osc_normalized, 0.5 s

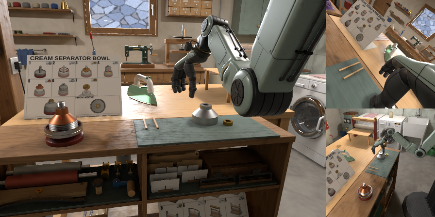R 623 -221 1009, 0 1 -100, 100 -7 0, 76, tips 20 9 149, 28 104 150, 5 104 150, -16 105 145. Camera -19 345 1199, 77 -56 -30, -58 -81 2

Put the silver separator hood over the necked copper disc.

[-0.164, -0.535, -0.147, 0.005, -0.005, -0.049, -0.32, 0.000, 0.000, 0.000, 0.000, 0.000, 0.000, 0.000, 0.000, 0.000, 0.000, 0.000, 0.000]
